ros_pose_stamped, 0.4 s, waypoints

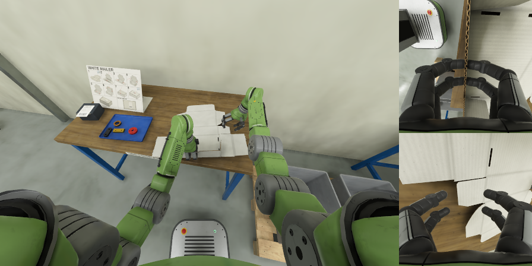R 669 -194 75, 1 32 -95, 2 95 32, 63, tips 18 -39 141, 18 40 141, -18 40 141, -18 -40 141. L 473 34 65, 0 -15 -99, 100 -1 0, 0, tips 18 7 130, 18 -7 130, -18 -7 131, -18 8 130. Base. Head 0 52. Camera 109 -1 724, 61 0 -79, 0 -100 0
right_pose: {position: {x: 0.6689, y: -0.1945, z: 0.0746}, orientation: {x: 0.012, y: 0.986, z: 0.164, w: 0.003}}
right_gripper: {position: 0.0631}
right_thumb: {thumb_x: 0.0182, thumb_y: -0.0393, thumb_z: 0.1409}
right_index: {index_x: 0.0184, index_y: 0.0398, index_z: 0.1407}
right_middle: {middle_x: -0.0184, middle_y: 0.0399, middle_z: 0.1410}
right_ring: {ring_x: -0.0184, ring_y: -0.0398, ring_z: 0.1409}
left_pose: {position: {x: 0.4732, y: 0.0341, z: 0.0652}, orientation: {x: 0.709, y: 0.701, z: -0.052, w: 0.051}}
left_gripper: {position: 0.0000}
left_thumb: {thumb_x: 0.0176, thumb_y: 0.0075, thumb_z: 0.1298}
left_index: {index_x: 0.0184, index_y: -0.0065, index_z: 0.1296}
left_middle: {middle_x: -0.0184, middle_y: -0.0067, middle_z: 0.1308}
left_ring: {ring_x: -0.0184, ring_y: 0.0075, ring_z: 0.1299}
base: {forward: 0.0000, left: 0.0000, turn_left: 0.000}
head: {pan: 0.000, tilt: 0.907}

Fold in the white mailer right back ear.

right_pose: {position: {x: 0.6719, y: -0.1603, z: 0.0318}, orientation: {x: 0.013, y: 0.986, z: 0.164, w: 0.003}}
right_gripper: {position: 0.0627}
right_thumb: {thumb_x: 0.0181, thumb_y: -0.0391, thumb_z: 0.1405}
right_index: {index_x: 0.0184, index_y: 0.0390, index_z: 0.1404}
right_middle: {middle_x: -0.0184, middle_y: 0.0392, middle_z: 0.1407}
right_ring: {ring_x: -0.0184, ring_y: -0.0393, ring_z: 0.1408}
left_pose: {position: {x: 0.4736, y: 0.0315, z: 0.0602}, orientation: {x: 0.710, y: 0.702, z: -0.043, w: 0.041}}
left_gripper: {position: 0.0004}
left_thumb: {thumb_x: 0.0182, thumb_y: -0.0072, thumb_z: 0.1180}
left_index: {index_x: 0.0184, index_y: 0.0165, index_z: 0.1116}
left_middle: {middle_x: -0.0184, middle_y: 0.0173, middle_z: 0.1099}
left_ring: {ring_x: -0.0184, ring_y: -0.0164, ring_z: 0.1109}
